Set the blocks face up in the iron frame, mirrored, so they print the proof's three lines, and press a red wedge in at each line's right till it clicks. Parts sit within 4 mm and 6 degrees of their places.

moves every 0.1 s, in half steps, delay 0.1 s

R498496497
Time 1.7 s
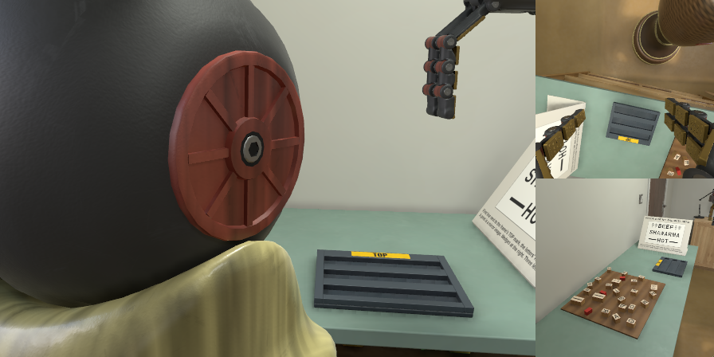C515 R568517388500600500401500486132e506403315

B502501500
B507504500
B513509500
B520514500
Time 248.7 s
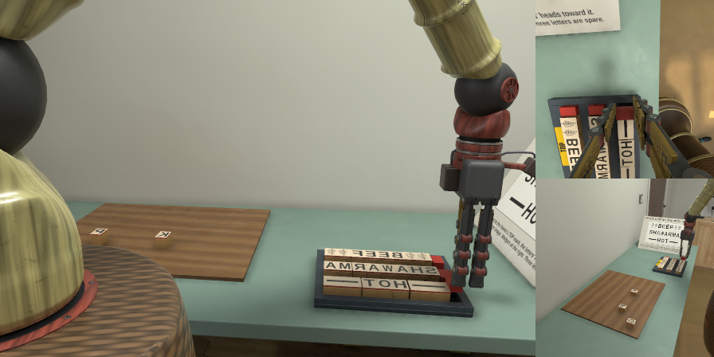C515 R578581421500600500488500401032e509441385

R495528499
R494518497
Re512508509
hold
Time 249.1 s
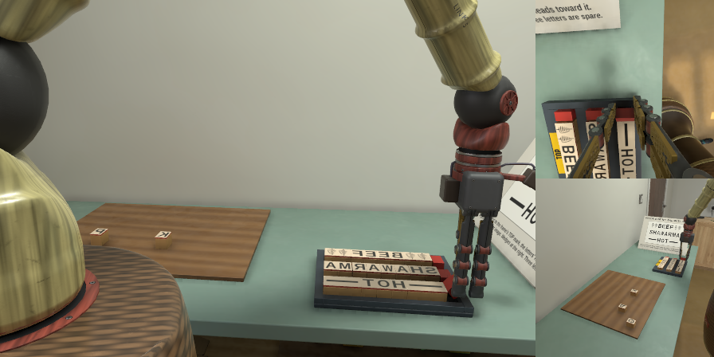C515 R578585421500600500488500401032e511444386

hold
hold
R494506497
R494512497
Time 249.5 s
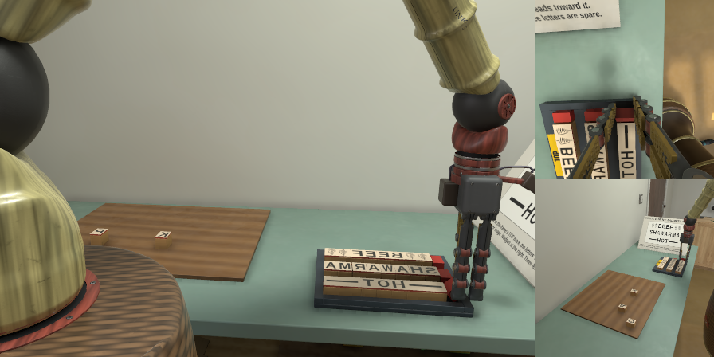C515 R578586421501600500488500401032e511443386

R494514497
R495512499
hold
hold
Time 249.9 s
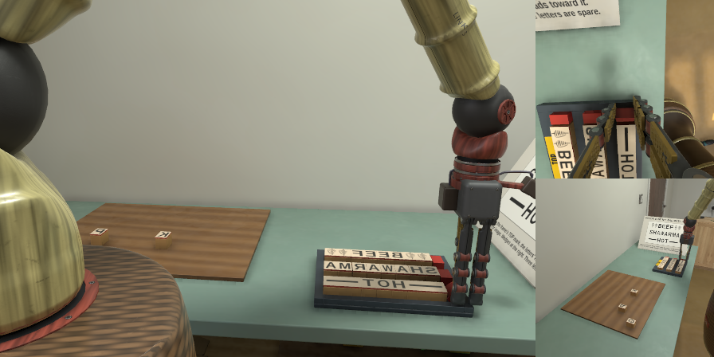C515 R578588421501600500488500401032e512445386

R495504499
R495498499
hold
hold
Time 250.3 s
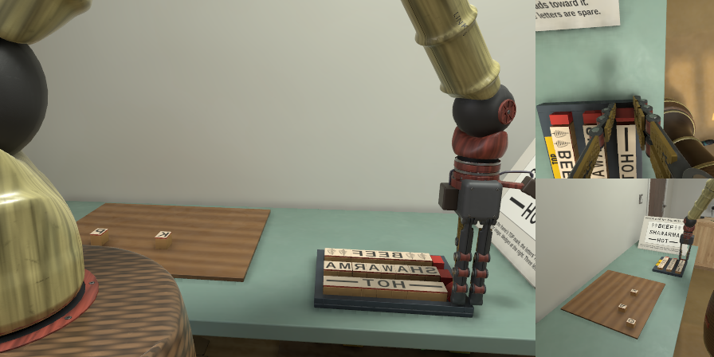C515 R578588421500600500488500401032e512445386

R494496497
hold
R494494497
R494492497
R495492499
hold
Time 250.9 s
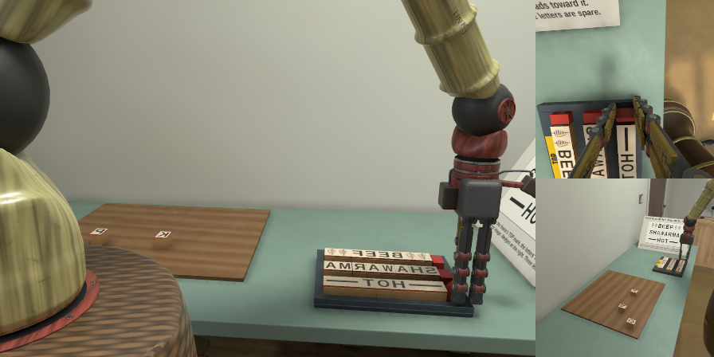C515 R578587421501600500488500401032e511444386

hold
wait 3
R494494497501500502510
R494494497501500502507
hold
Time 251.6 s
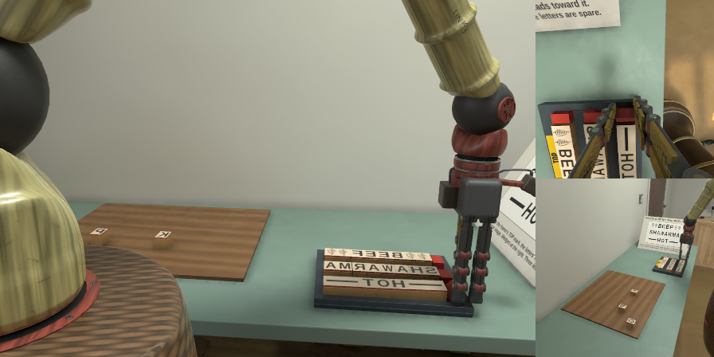C515 R578587421501600500488500401032e511444386

hold
hold
hold
hold
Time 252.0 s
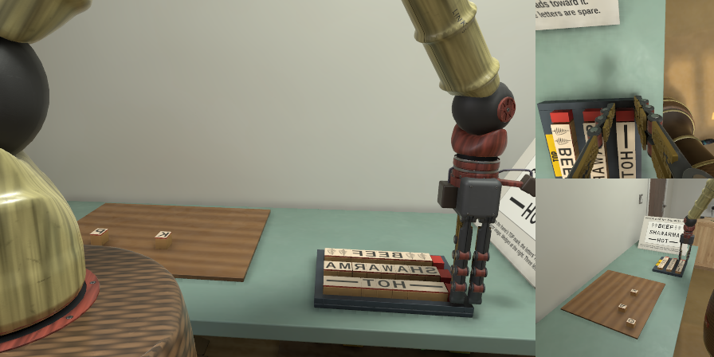C515 R578587421500600500488500401036e511444386

R501494497
R499492498
R499492498
hold
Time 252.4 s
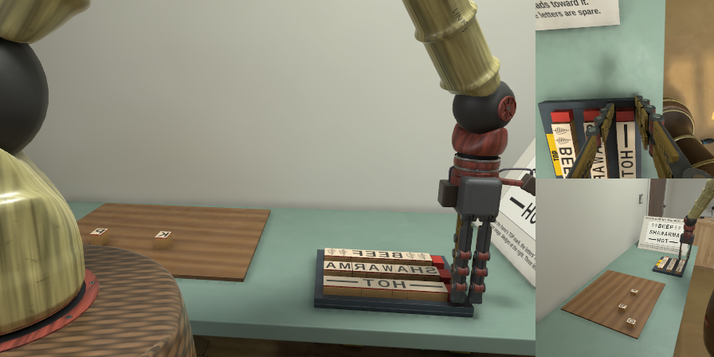C515 R578587421500600500488500401039e511444386

R499496498500500500485
hold
hold
hold
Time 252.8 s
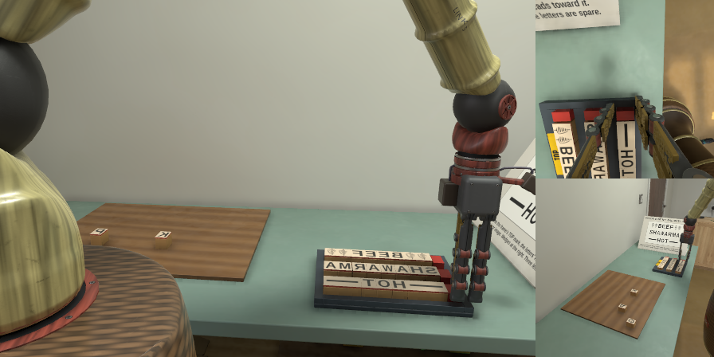C515 R578586421500600500488500401038e511444386

hold
hold
hold
R499490498500500500491
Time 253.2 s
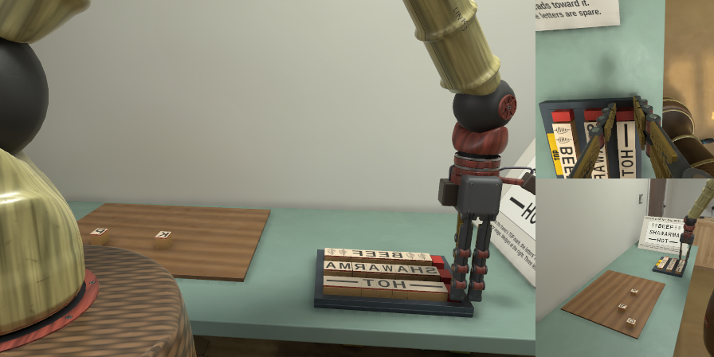C515 R578586421500600500488500401032e511444386

R499488498
R499488498
R496494498
R499500498
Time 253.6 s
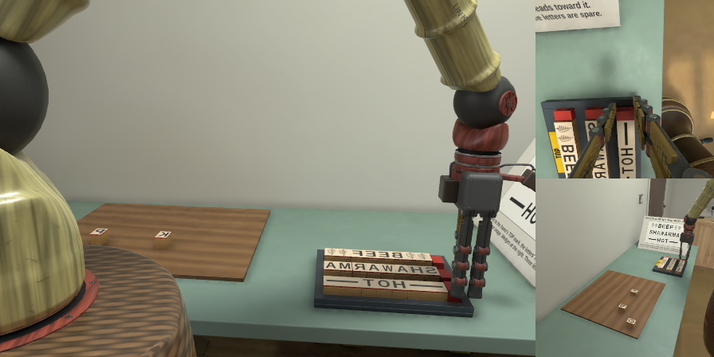C515 R578585421500600500488500401032e511443386

R499506498
R499510498
R498512497
R496516498
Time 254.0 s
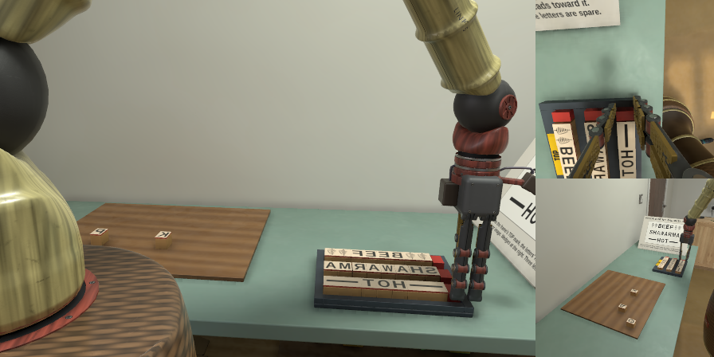C515 R578586421499600500488500401032e512444386

R496520498
R496522498
hold
R493512500
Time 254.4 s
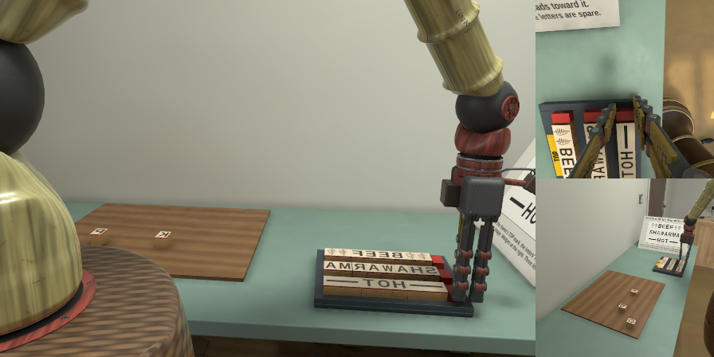C515 R578587421499600500488500401032e512445386

R493506500
R493504500
hold
hold
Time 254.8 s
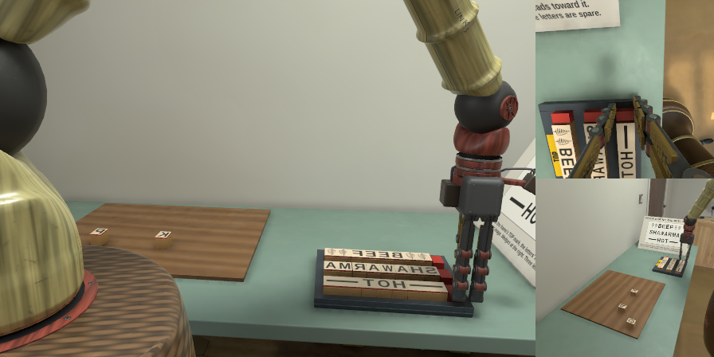C515 R578587421500600500488500401032e512444386

R493500500
R493496500
hold
R493494500
hold
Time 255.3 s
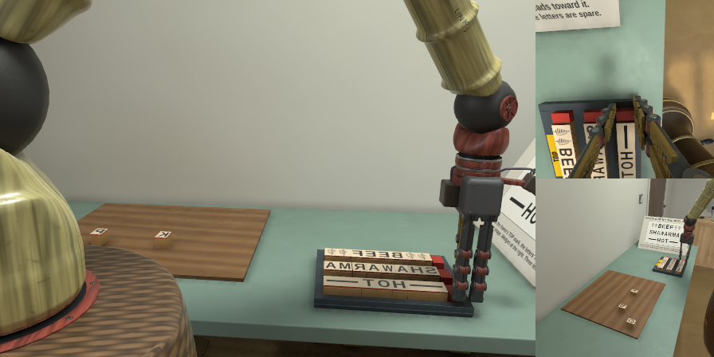C515 R578587421500600500488500401032e511444386

hold
hold
R493496500
R493498500
hold
R493500500500502500512
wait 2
